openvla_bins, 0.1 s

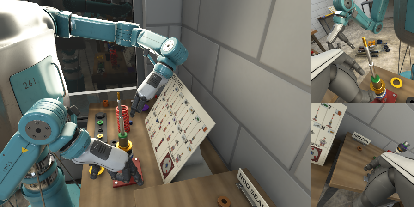R -94 183 492, 2 78 62, 99 8 -14, 72, tips 15 -12 123, 16 105 124, 6 44 74. L -61 19 668, -39 71 59, 33 -49 81, 27, tips 15 -18 124, 15 -76 125, 6 -44 74. Base. Camera 1329, 0 -86 -51

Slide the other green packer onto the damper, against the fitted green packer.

128 128 128 128 128 128 190 128 128 128 128 128 128 128 128 128 122 117 141 130 129 131 73 128 128 128 128 128 128 128 128 128 128 128 128
